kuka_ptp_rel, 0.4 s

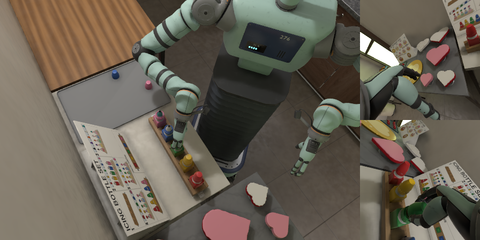R joints 21 47 -37 127 50 -102 89, 404 -198 142, 0 0 -100, 100 -1 0, 26, tips 13 19 104, 20 58 105, 3 59 105. L joints 71 79 -80 143 68 -87 117, 375 210 245, 0 0 -100, -100 0 0, 81, tips 13 10 103, 18 -89 104, 3 -90 105. Torso joints 343. Base. Camera 800 -135 1137, -44 -8 -90, -31 95 7

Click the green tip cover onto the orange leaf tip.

R: PTP_REL {A1 -0.20, A2 -0.03, A3 -0.18, A4 -0.48, A5 -0.63, A6 0.82, A7 -0.43}
R: GRIP(11.1)
